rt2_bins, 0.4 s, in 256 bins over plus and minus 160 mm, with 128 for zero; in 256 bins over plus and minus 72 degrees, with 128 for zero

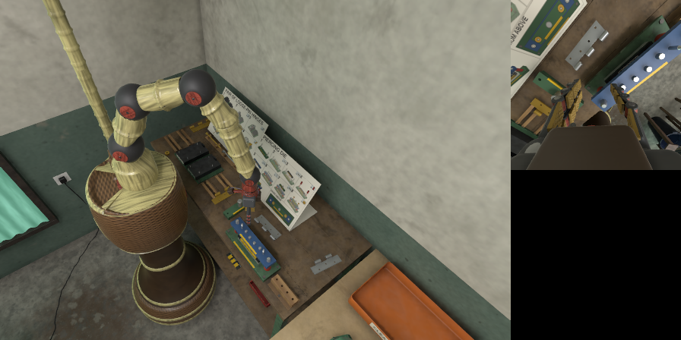R 432 -241 965, -1 -2 -100, -48 -88 2, 63. Base. Camera 113 -937 2173, 29 58 -76, 91 -41 3

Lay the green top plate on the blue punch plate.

0 136 204 114 128 128 182 134 128 128 128
